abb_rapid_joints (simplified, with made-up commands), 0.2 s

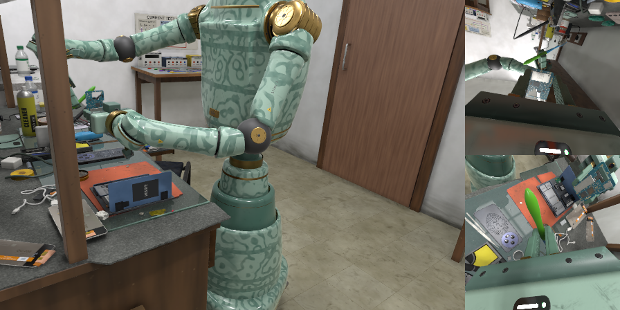R joints 69 33 -56 62 142 -115 78, 537 -186 206, -25 62 -74, 35 77 53, 11. L joints 32 11 -28 81 123 -66 -62, 514 -28 212, 15 -99 0, 99 15 0, 45. Torso joints 347. Base. Camera 737 920 450, -55 -76 -35, -82 57 6
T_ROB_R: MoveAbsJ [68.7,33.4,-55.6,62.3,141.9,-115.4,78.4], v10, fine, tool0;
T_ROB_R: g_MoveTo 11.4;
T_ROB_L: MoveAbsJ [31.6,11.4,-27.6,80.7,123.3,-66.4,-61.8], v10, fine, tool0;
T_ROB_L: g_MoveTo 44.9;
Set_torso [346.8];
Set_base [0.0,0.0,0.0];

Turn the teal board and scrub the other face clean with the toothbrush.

T_ROB_R: MoveAbsJ [70.2,32.7,-58.8,62.2,138.3,-118.8,78.2], v150, fine, tool0;
T_ROB_R: g_MoveTo 0.1;
T_ROB_L: g_MoveTo 40.0;
Set_base [0.1,-0.1,0.0];
